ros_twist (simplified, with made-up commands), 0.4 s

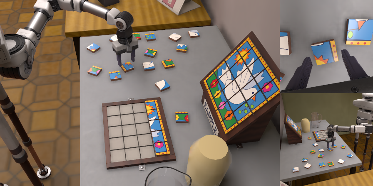R 712 -21 47, 0 -1 -100, -100 -3 0, 59. Base. Camera 302 -1007 960, 30 61 -73, 90 -44 -1

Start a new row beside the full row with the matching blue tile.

twist: {linear: {x: 0.005, y: 0.001, z: -0.058}, angular: {x: 0.00, y: 0.00, z: 0.00}}
gripper: {position: 0.059}
cmd_vel: {linear: {x: 0.000, y: 0.000}, angular: {z: 0.000}}
